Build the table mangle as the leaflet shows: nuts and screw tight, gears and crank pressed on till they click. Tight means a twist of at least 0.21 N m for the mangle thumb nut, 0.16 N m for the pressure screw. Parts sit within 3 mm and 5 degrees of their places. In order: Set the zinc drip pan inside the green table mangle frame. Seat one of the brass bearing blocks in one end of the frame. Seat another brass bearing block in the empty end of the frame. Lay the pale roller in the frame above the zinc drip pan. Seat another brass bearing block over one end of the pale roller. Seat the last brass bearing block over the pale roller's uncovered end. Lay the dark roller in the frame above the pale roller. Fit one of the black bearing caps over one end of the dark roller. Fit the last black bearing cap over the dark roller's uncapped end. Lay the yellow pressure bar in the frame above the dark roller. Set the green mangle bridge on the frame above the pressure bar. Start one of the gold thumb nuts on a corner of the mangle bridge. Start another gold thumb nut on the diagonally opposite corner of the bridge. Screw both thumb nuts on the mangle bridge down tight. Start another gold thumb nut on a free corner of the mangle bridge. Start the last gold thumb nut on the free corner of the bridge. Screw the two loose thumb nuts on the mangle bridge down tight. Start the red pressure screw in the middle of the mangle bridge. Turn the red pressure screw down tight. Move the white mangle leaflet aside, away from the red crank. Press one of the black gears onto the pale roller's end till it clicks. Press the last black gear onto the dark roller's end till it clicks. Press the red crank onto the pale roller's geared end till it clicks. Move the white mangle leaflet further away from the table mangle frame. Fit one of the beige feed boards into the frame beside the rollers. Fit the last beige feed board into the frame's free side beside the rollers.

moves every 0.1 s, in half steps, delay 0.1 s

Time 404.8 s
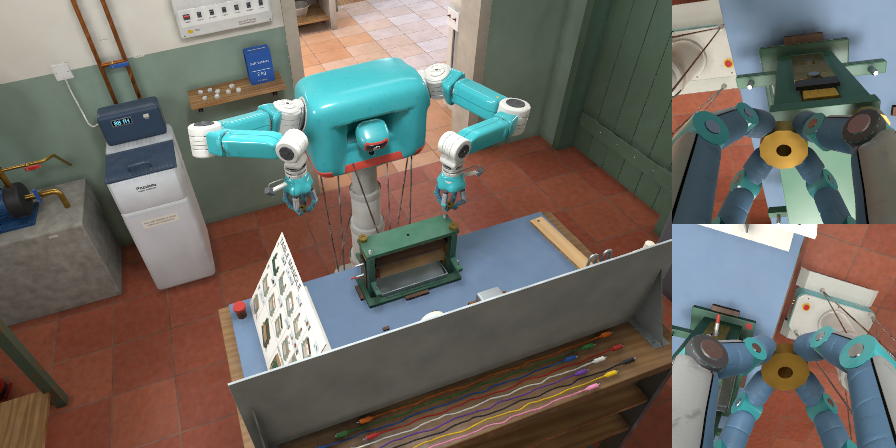C542 R456730530500600500520500598020t500484623i517500623m500518623r483500623e393686562 L565754550500600500587500450020t500516622i516500622m500483622r483500622e621709600

Rm502476486 L493502498500438500500
Rm502476486 L505498502498458501500
Rm502476486 L506498504498480501500
Rm502476486 L501496504500494500500
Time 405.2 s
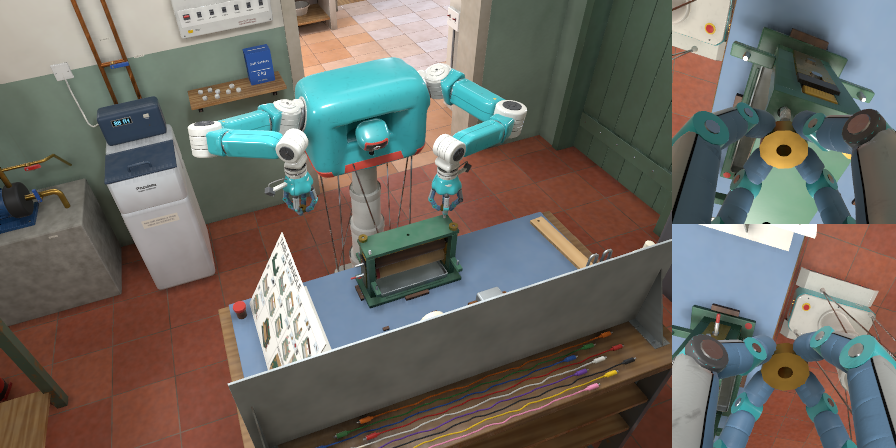C542 R457730531500600500520500598020t500484623i517500623m500518623r483500623e393686562 L564755550500600500599500489020t500516622i516500622m500483622r483500622e617710597

Rm502476486
Rm502476486
Rm502476486 L501502502
Rm502476486 L501514502
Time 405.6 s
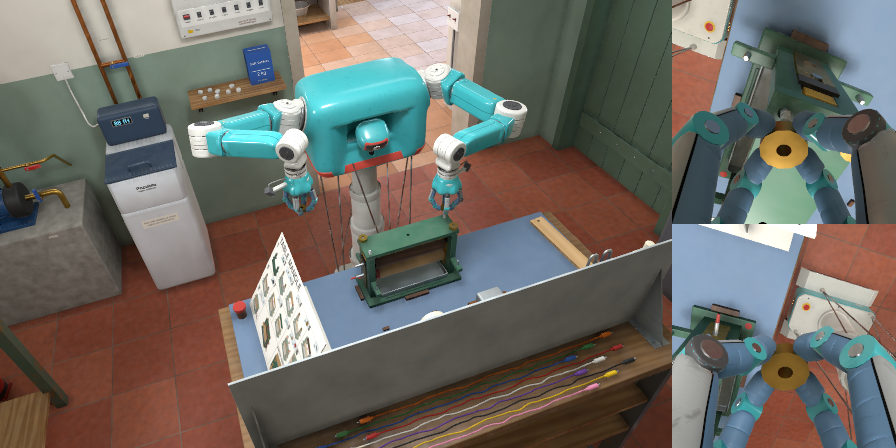C542 R457730531500600500520500598020t500484623i517500623m500518623r483500623e393686562 L564755550500600500599500490020t500516622i516500622m500483622r483500622e618710598

Rm502476486 L501520502
Rm502476486
Rm502476486
Rm502476486
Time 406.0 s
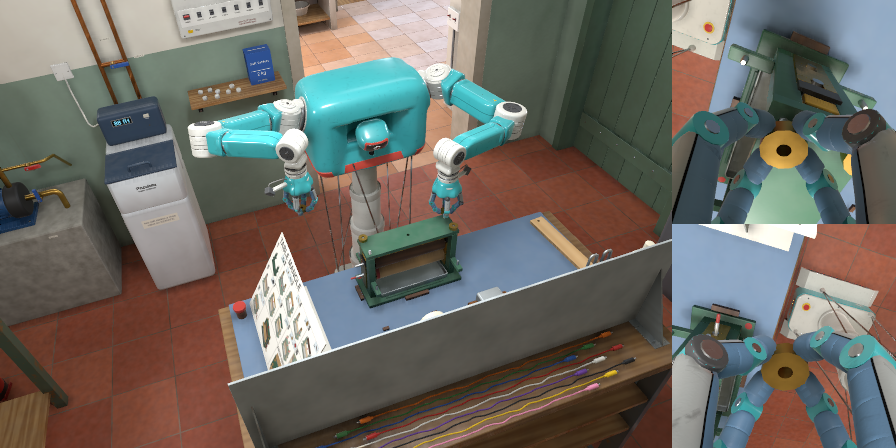C542 R457730531500600500520500598020t500484623i517500623m500518623r483500623e393686562 L564758550500600500599500489020t500516622i516500622m500483622r483500622e618712598

Rm502476486
Rm502476486 L499498503t500485492i478499487m499522487r523499487
Rm502476486 L499502503
Rm502476486 L499504503
Rm502476486 L499504503
Rm502476486 L501506502
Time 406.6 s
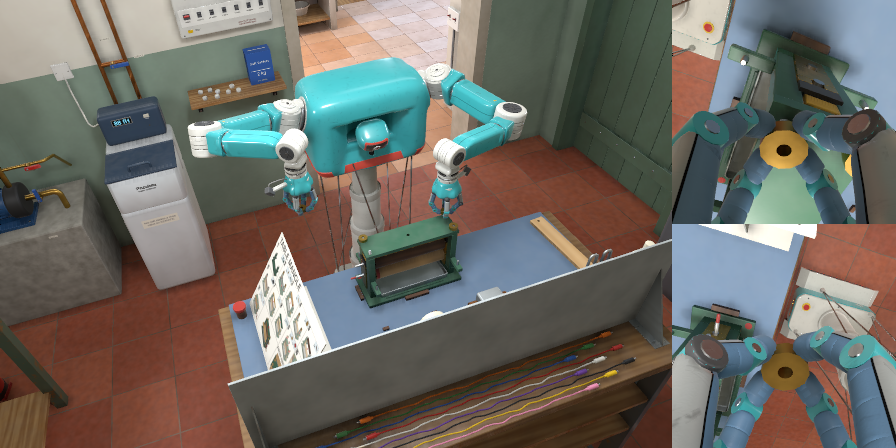C542 R457730531500600500520500598020t500484623i517500623m500518623r483500623e393686562 L564759550500600500599500489020t500516622i516500622m500483622r483500622e618712598

Rm502476486 L501506502
Rm502476486 L499504503
Rm502476486 L499502503i478499487m499522487r523499487
Rm502476486 L499502503i478499487m499522487r524499487
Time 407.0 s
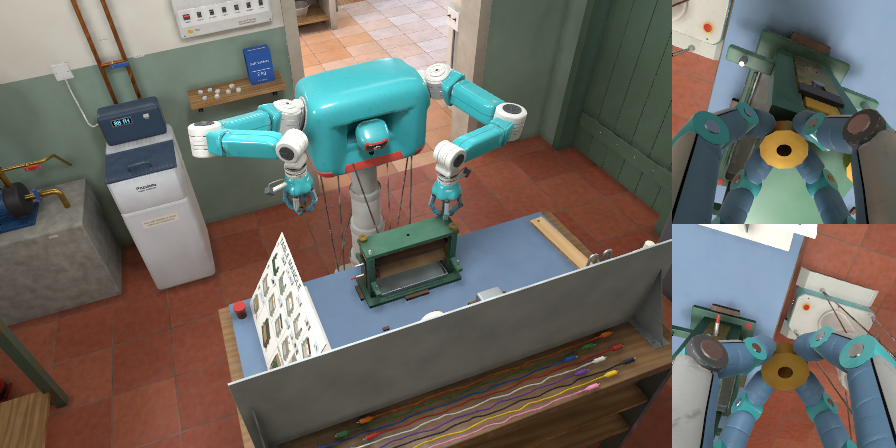C542 R457730530500600500520500598020t500484623i517500623m500518623r483500623e393686562 L564760550500600500599500489020t500516623i516500622m500483622r483500623e618713598

Rm502476486 L499500504i478499487m499522487r524499486
Rm502476486 Li478499487m499522487r524499486
Rm502476486 Li478499487m499522487r524499486
Rm502476486 Li478499487m499522487r524499486
R504500501500494500500m502476486 Li478499487m498522487r524499486
R518506496500476500500m502476486 Li478499487m498522487r524499486
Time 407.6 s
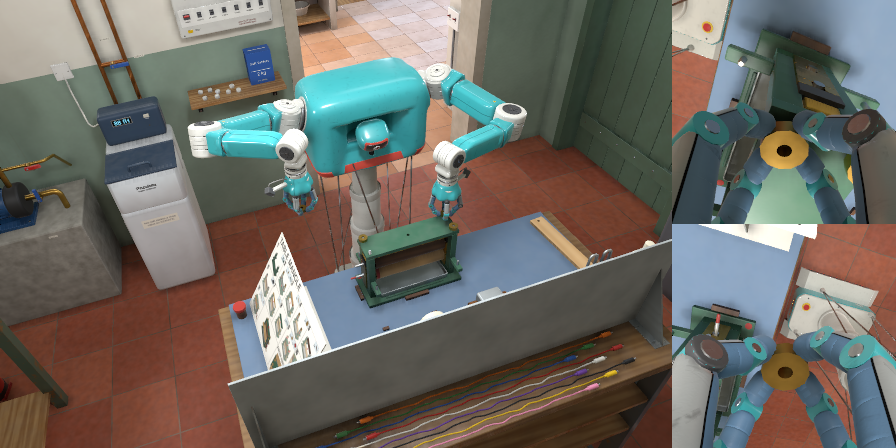C542 R457730530500600500520500598020t500484623i517500623m500518623r483500623e393686562 L564761549500600500599500489020t500516623i516500622m500483622r483500623e618713598

R533514491500456500500m502476486 Li478499487m498522487r524499486
R548520485500436500500m502476486 Li478499487m498522487r524499486
R557526482500424500500m502476486 Li478499487m498522487r524499486
R561528481501418497500m502476486 Li478499487m498522487r524499486
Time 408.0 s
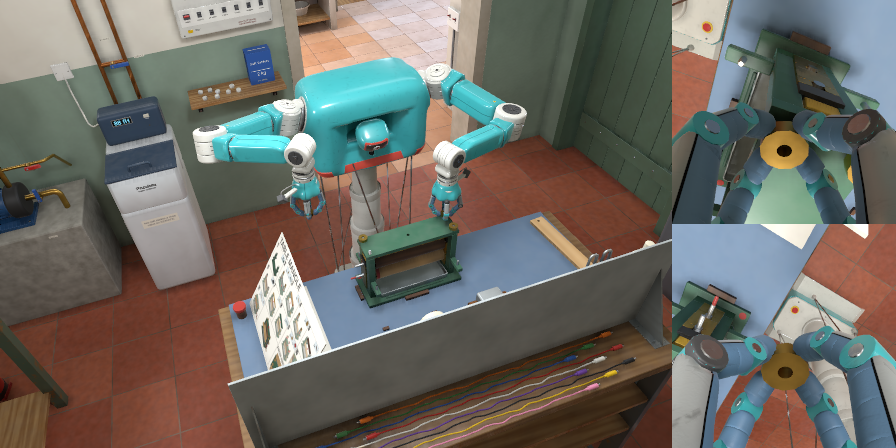C542 R463734528500600500490500599020t500484623i517500623m500518623r483500623e399689557 L564761549500600500599500489020t500517623i516500622m500483622r483500623e618713598

R563528480501416497500m502476486 Li478499487m498522487r524499486
R563528480499416498500m502476486 Li478499487m498522487r524499486
R563530480500416500500m502476486 Li478499487m498522487r524499486
R561528481500414500500m502476486e558520473 Li478499487m498522487r524499486
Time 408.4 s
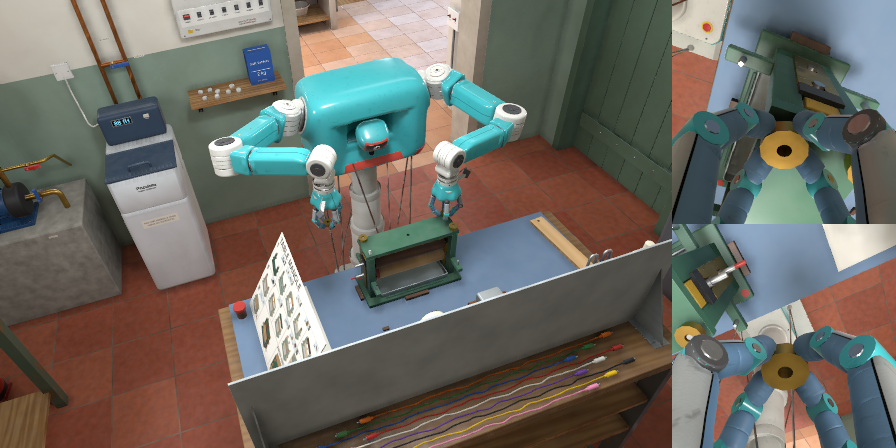C542 R477741523500600500434500575020t500484623i517500623m500518623r483500623e411695549 L564761549500600500599500489020t500516623i516500622m500483622r483500623e618713598

R563528480499414498500m502476486e560518477 Li478499487m498522487r524499486
R563528480499416498500m502476486e561518481 Li478499487m498522487r524499486
R561528481500416500500m502476486 Li478499487m498522487r524499486
R559526481500418500500m502476486 Li478499487m498522487r524499486
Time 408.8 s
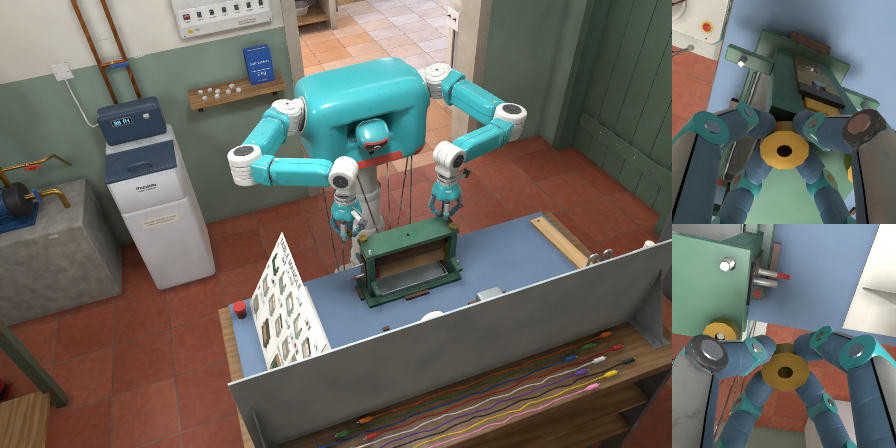C542 R490748518500600500402500521020t500484623i517500623m500518623r483500623e424699544 L564761549500600500599500489020t500517623i516500622m500483622r483500623e618713598

R554524483499428498500m502476486 Li478499487m498522487r524499486
R540518488499444498500m502476486 Li478499487m498522487r524499486
R525510493500462500500m502476486 Li478499487m498522487r524499486
R512502498500482500500m502476486 Li478499487m498522487r524499486
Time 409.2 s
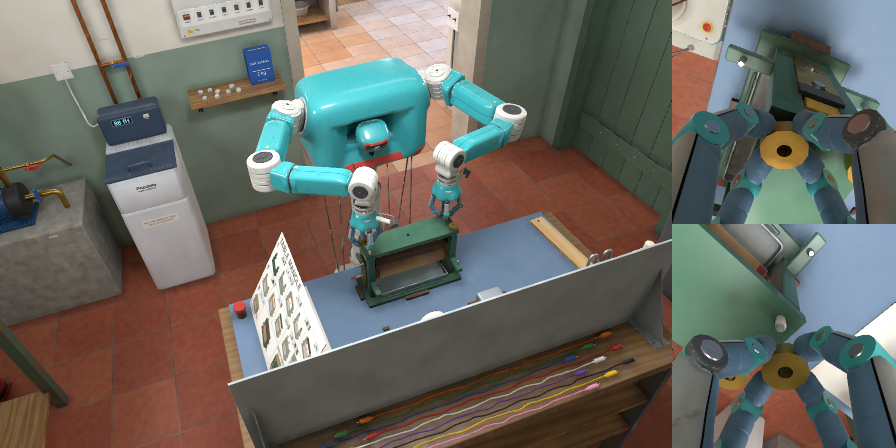C542 R501753514500600500405500469020t500484623i517500623m500518623r483500623e436703542 L564761549500600500599500489020t500516623i516500622m500483622r483500623e618713598

Rm502476486 Li478499487m498522487r524499486
Rm502476486 Li478499487m498522487r524499486
Rm502476486 Li478499487m498522487r524499486
Rm502476486 Li478499487m498522487r524499486
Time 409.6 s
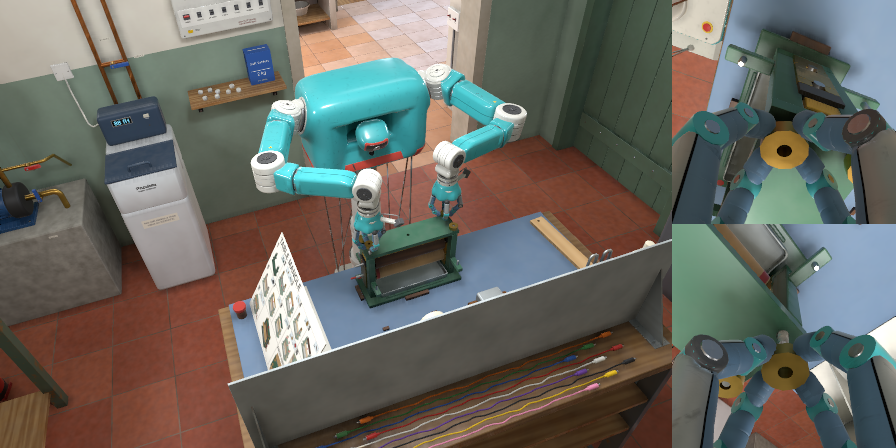C542 R503754513500600500408500462020t500484623i517500623m500518623r483500623e438703542 L564761549500600500599500489020t500517623i516500622m500483622r483500623e618713598

R499498504m502476486 Li478499487m498522487r524499486
R499508504m502476486 Li478499487m498522487r524499486
R501518504m502476486 Li478499487m497522487r524499486
R501516504m502476486 Li478499487m497522487r524499486
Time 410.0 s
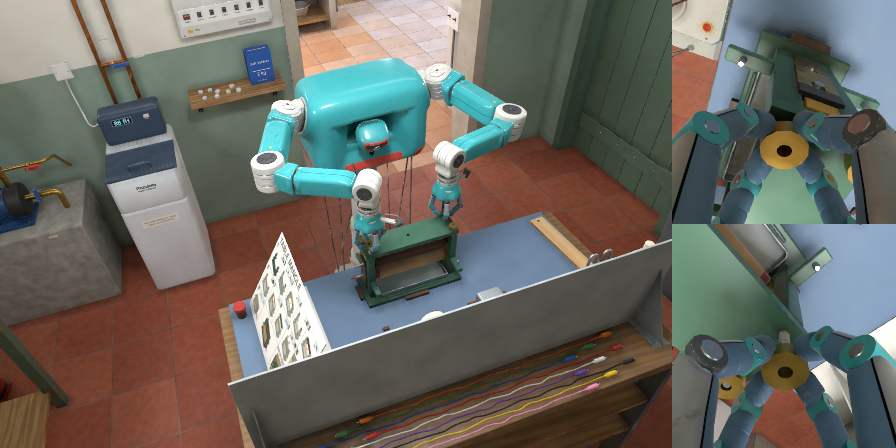C542 R503755513500600500407500462020t500484623i517500623m500518623r483500623e438704542 L564761549500600500599500489020t500516623i516500622m500483622r483500623e618713598

Rm502476486 Li478499487m497522487r524499486
Rm502476486 Li478499487m497522487r524499486
Rm502476486 Li478499487m497522487r524499486
Rm502476486 Li478499487m497522487r524499486
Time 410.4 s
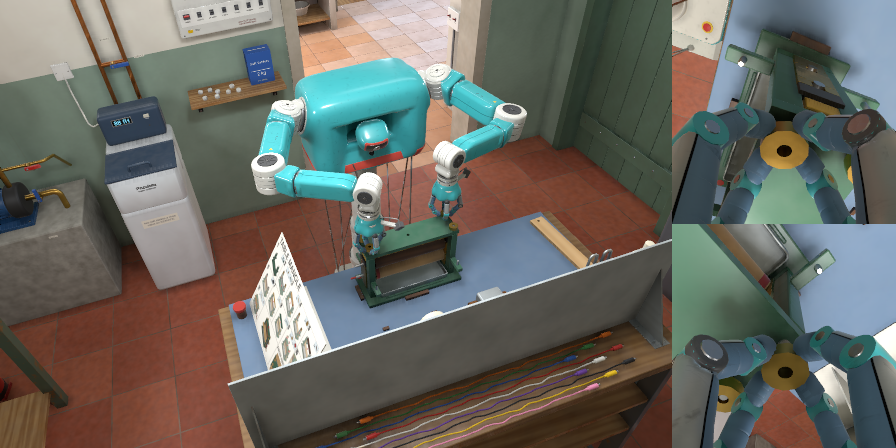C542 R503758513500600500407500462020t500484623i517500623m500518623r483500623e438705542 L564761549500600500599500489020t500516623i516500622m500483622r483500623e618713598

Rm503476486 Li478499487m497522487r524499486
Rm503476486 Li478499487m497522487r524499486
R499494503m503476486 Li478499488m497522487r524499486
Rm503476486 Li478499488m497522487r524499486
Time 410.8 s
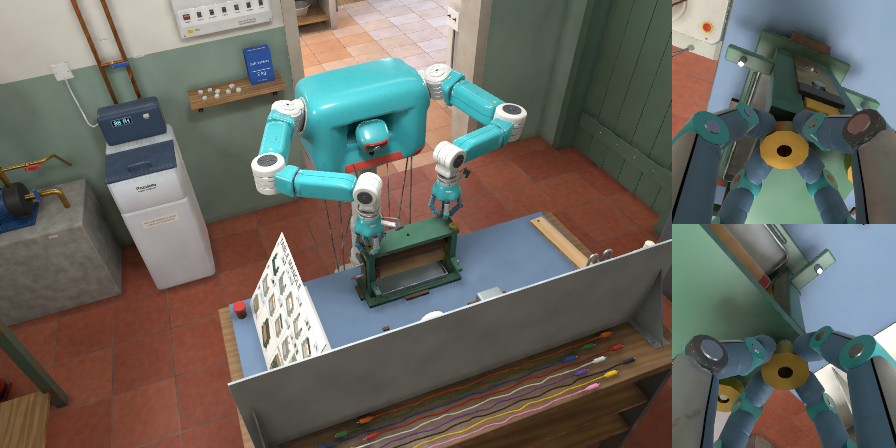C542 R503758513500600500407500462020t500484623i517500623m500518623r483500623e438705542 L564761549500600500599500489020t500516623i516500622m500483622r483500623e618713598

Rm503476486 Li478499488m497522487r524499486
Rm503476486 Li478499487m497522487r524499486
Rm503476486 Li478499487m497522487r524499486
R501498504m503476486 Li478499487m497522487r524499486
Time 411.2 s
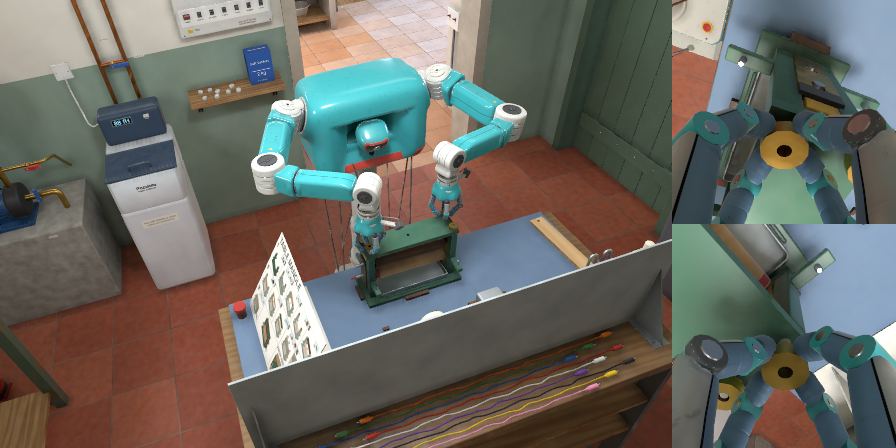C542 R503757513500600500407500462020t500484623i517500623m500518623r483500623e438705542 L564761549500600500599500489020t500516623i516500622m500483622r483500623e618713598

R501502504t501516492m503476486 Li478499487m497522487r524499486
R499504503t501516492m503476486 Li478499487m497522487r524499486
R499504503t501516492m503476486 Lt499485492i478499488m497522487r524499486
R499502503t501516491m503476486 Lt499485492i478499488m497522487r524499486
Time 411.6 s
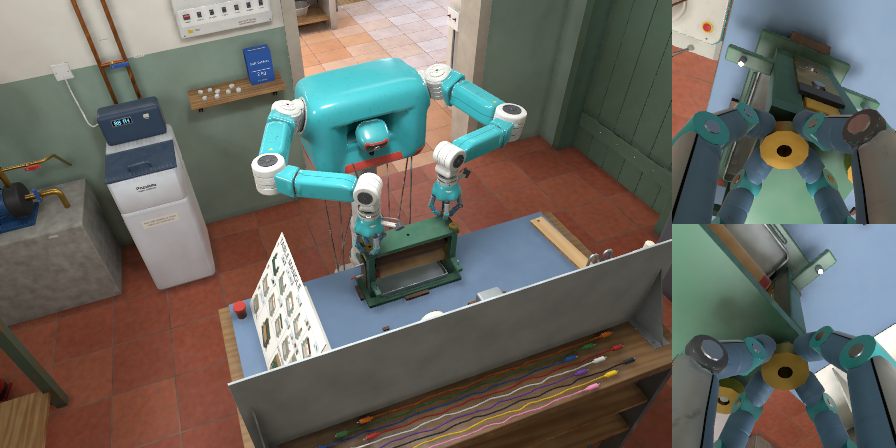C542 R503758513500600500407500462020t500484623i517500623m500518623r483500623e438705542 L564761549500600500599500489020t500516623i516500622m500483622r483500623e618713598

R501502502t501516491m503476486 Li478499487m497522487r524499486
R501504502t501516491m503476486 Li478499487m497522487r524499486
R499504503t501516491m503476486 Li478499487m497522487r524499486
R499502503m503476486 Lt499485492i478499488m497522487r524499486
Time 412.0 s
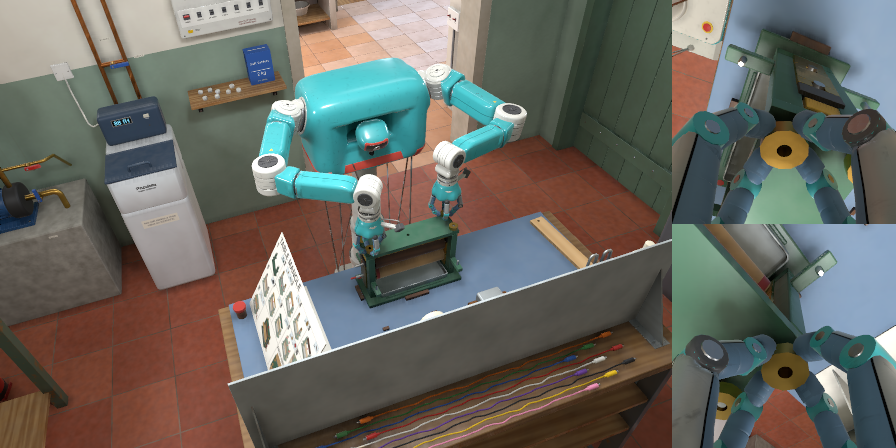C542 R503760513500600500408500462020t500484623i517500623m500518623r483500623e438706542 L564761549500600500599500489020t500516623i516500622m500483622r483500623e618713598

Rm503476486 Lt499485492i478499488m497522487r524499486
Rm503476486 Lt499485492i479499488m497522487r524499486
Rm503476486 Lt499485492i479499488m497522487r524499486
Rm503476486 Lt499485492i479499488m497522487r524499486
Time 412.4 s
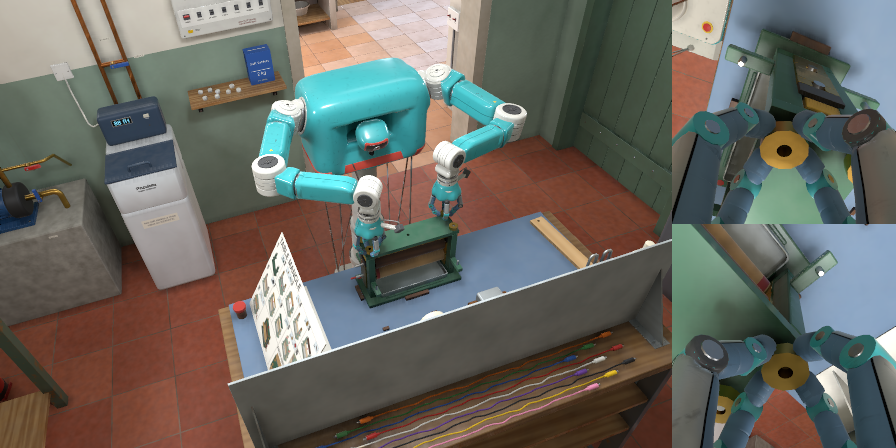C542 R503760513500600500407500462020t500484623i517500623m500518623r484500623e438706542 L564761549500600500599500489020t500517623i516500622m500483622r483500623e618713598

R499498503500512500500t501516492m503476486 L499500504500518500500t499485492i479499488m497522488r524499486
R498498501500542500500t501516492m503476486 L499500503500564500500t499485492i479499488m497522488r524499486
R498498501500568500500m503476486 L499500503500602500500t499485492i479499488m497522487r524499486
R498498501498578501500t501516491m503476486 L499500503500618500500t499485492i479499488m496522487r524499486
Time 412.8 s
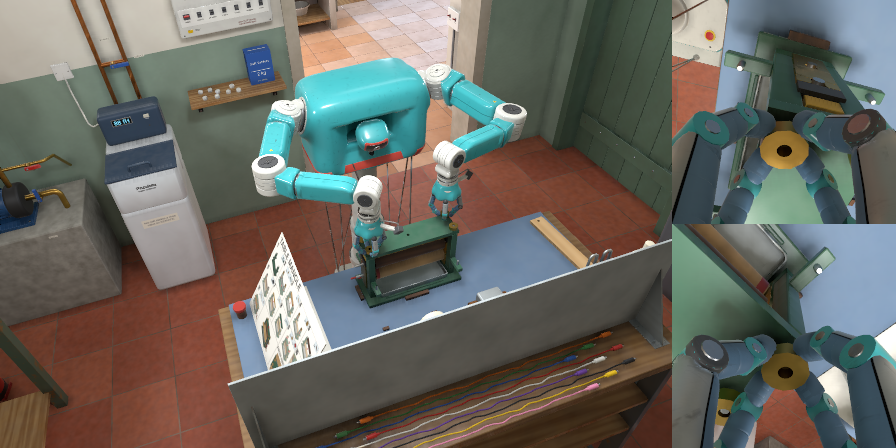C542 R503760513500600500403500475020t500484623i517500623m500518623r483500623e438706542 L564761549500600500595500470020t500517623i516500622m500483622r483500623e618713598

R498498501498580501500t501516491m503476486 L499500503500620500500t499485492i479499488m496522487r524499486
R498498501498580501500t501516491m503476486 L499500503500620500500t499484492i479499488m496522488r524499486
R498498501500580500500t501516491m503476486 L499500503502620499500t499484492i479499488m496522488r524499486
R498498501500580500500t501516491m503476486 L499500504502620499500t499484492i479499488m496522488r524499486
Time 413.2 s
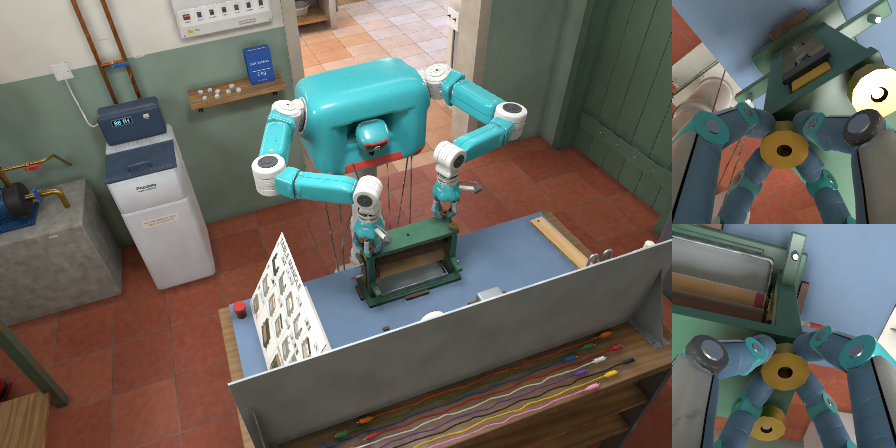C542 R503760513500600500405500533020t500484623i517500623m500518623r483500623e438706542 L564761549500600500539500408020t500517623i516500622m500483622r483500623e618712598

R499498503498580501500t501516491m503476486 L499500504500622500500t499484491i479499488m496522487r524499486
R499498503499580503500t501516492m503476486 L499500504500622500500t499484491i479499488m496522487r524499486
R499498503500580500500m503476486 L499500504500620500500t499484491i478499488m496522487r524499486
R499498503500580500500t501516491m503476486 L499500504500620500500t499484491i478499488m496521487r524499486
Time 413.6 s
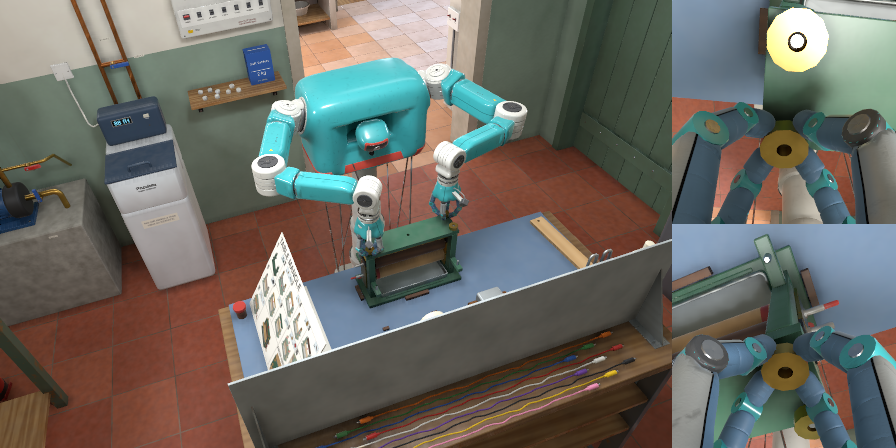C542 R503760513500600500434500575020t500484623i517500623m500518623r483500623e438706542 L564761549500600500463500407020t500517623i517500622m500483622r483500622e618711598

R499498503498580501500t501516491m503476486 L499500504500620500500t499484491i478499488m496522487r524499486
R499498503499580503500t501516491m503476486 L499500504499620498500t499484491i478499487m496522487r524499486
R499498503500580500500t501516491m503476486 L499500504499622498500t499484491i478499487m496522487r523499486
R499498503500580500500t501516491m503476486 L499500504500622500500t499484491i478499487m496522487r523499486
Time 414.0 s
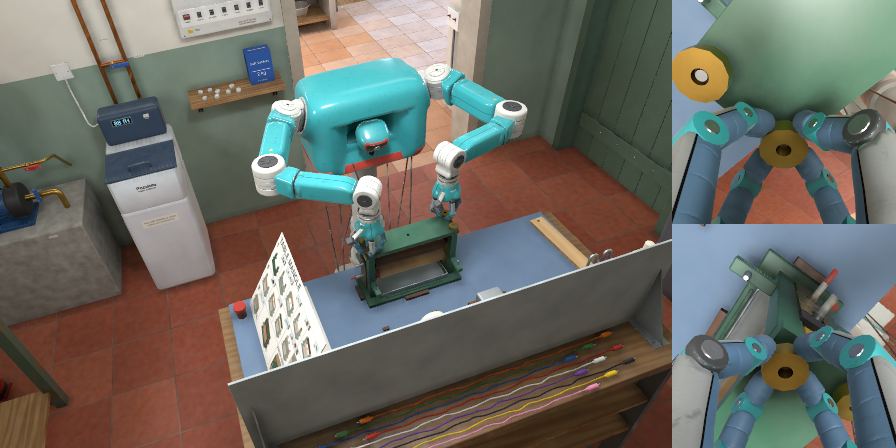C542 R503760513500600500495500600020t500484623i517500623m500518623r484500623e438706542 L564761549500600500402500480020t500516623i517500623m500483622r483500622e618710598

R499498504498580501500t501516491m503476486 L499500504502620499500i478499487m496522487r523499486
R501498504499580503500t501516491m503476486 L499500504502620499500i478499487m496522487r523499486
R501498502500580500500t501516491m503476486 L499500504500620500500i478499487m496522487r523499486
R501498502500578500500t501516491m503476486 L501498504500620500500t499485492i478499488m496522488r523499487
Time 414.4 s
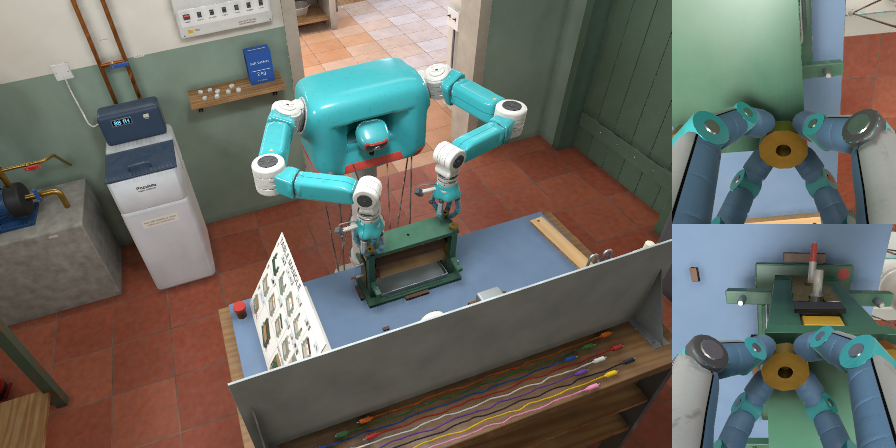C542 R503760513500600500552500585020t500484623i517500623m500518623r484500623e438706542 L564761549500600500422500563020t500516622i517500623m500483622r483500622e618710598

R501498504498578501500t501516491m503476486 L501500502500622500500t499485492i478499488m496522487r523499487
R501498504498580501500t501516491m503476486 L499500503500622500500t499485492i478499487m496522487r523499486
R501498502500580500500t500510495i485500493m502485493r515500492 L499500503500620500500t500491495i486499493m498514493r515499492
R501498502500580500500t500502499i497500499m500497499r503500499 L499500503499620498500t500498499i498500499m500503499r503500499
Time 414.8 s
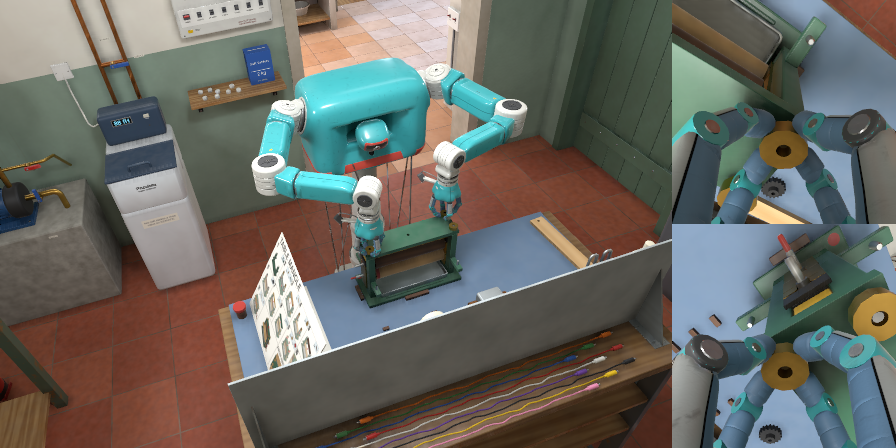C542 R503760513500600500591500542020t500484623i517500623m500517623r484500622e438706542 L564761549500600500500500600020t500516622i517500622m500483622r483500622e618709598

R501498502500550500500t500499500i501500500m500501500r499500500 L499500503499584498500t500501500i501500500m500499500r499500500
R501498502500474500500t500498500i502500500m500503500r498500500 L501500502500492500500t500502500i503500500m500498500r498500500
R501498502500410500500t500497500i503500500m500503500r497500500 L501498502500416500500t500503500i504500500m500497500r497500500
R501498502502384499500t500494500i506500500m500506500r495500500 L501498502500386500500t500504500i504500500m500496500r497500500
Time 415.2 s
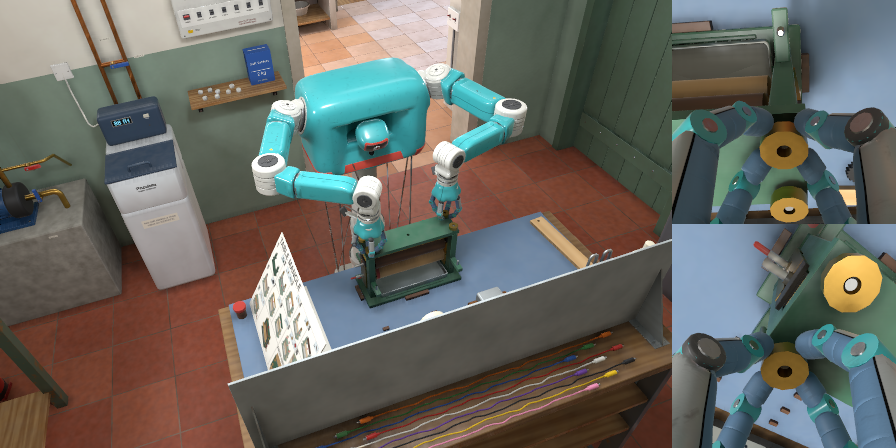C542 R503760513500600500598500518024t500482624i519500623m500519623r481500623e438706542 L564761550500600500545500589024t500518623i518500623m500481622r481500623e618709598

R501498502502380499500t500494499i506500500r494500500 L499496503500382500500i503500500
R499498503501380497500m500503500r496500500 L499496503498380501500i503500500r498500500
R499496503499380498500t500499500i501500500 L499496503498380501500t500502500r498500500
R498496501500380500500 L501496502500380500500
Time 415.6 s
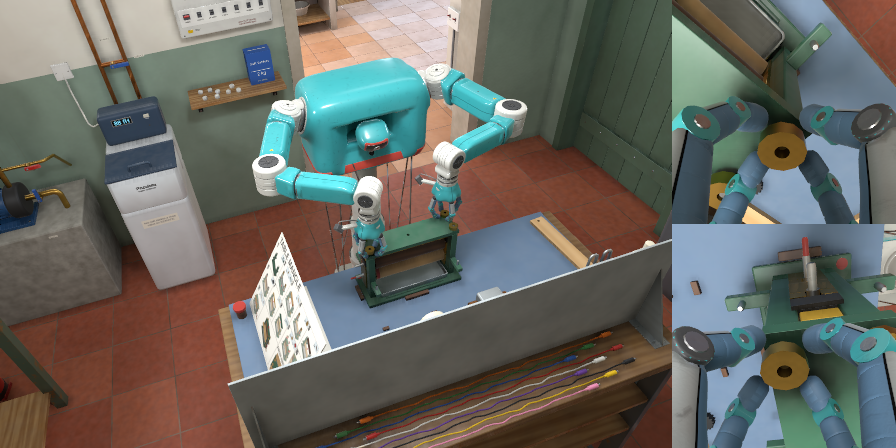C542 R503760513500600500550500587035t500476623i525500623m500524623r476500623e438706542 L564761550500600500462500592032t500522623i522500623m500477622r478500623e618709598

R499496503500380500500 L501496502500380500500
R501496502502382499500 L498496501498380501500m500499500r499500500
R498496501502382499500 L498496501498380501500t500501500
R499496503502380499500 L499496503501382502500
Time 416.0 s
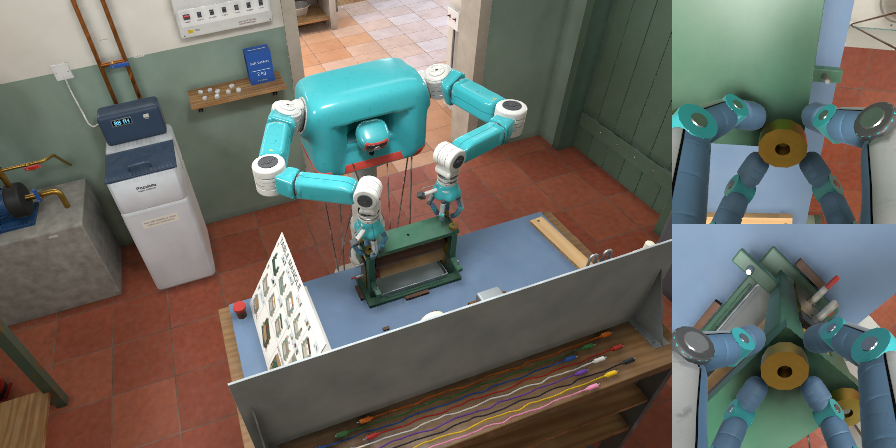C542 R503760513500600500464500593035t500476623i524500623m500524623r476500623e438706542 L564761550500600500404500528034t500523623i524500623m500477622r476500623e618710598

R499498503499380498500 L501498502501382502500
R501498502499380498500 L501498502500380500500
R499496503502380499500 L499498503500380500500
R499496503502380499500 L499496503500380500500
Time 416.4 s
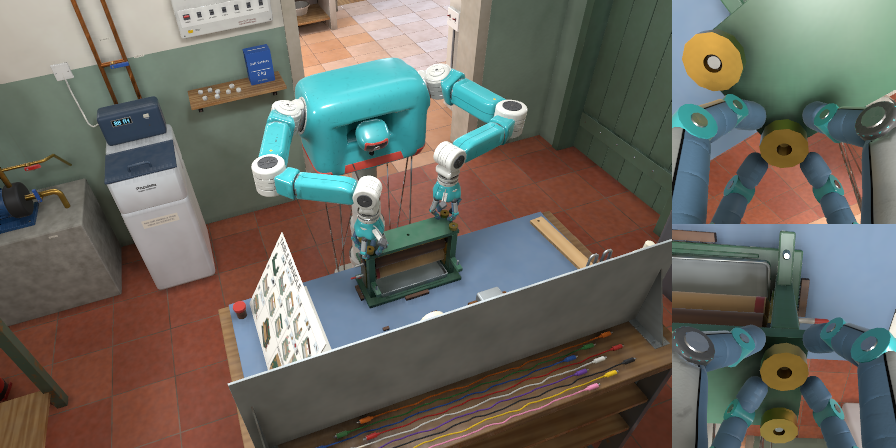C542 R503760513500600500405500531035t500476623i524500623m500524623r476500623e438707542 L564761549500600500417500444035t500524623i524500623m500476623r476500623e618710598

R501496502502382499500 L499496503500380500500
R498498501500382500500 L499496503500380500500
R499496503500380500500 L499498503500380500500e497512499
R499496503502380499500 L501498502500382500500
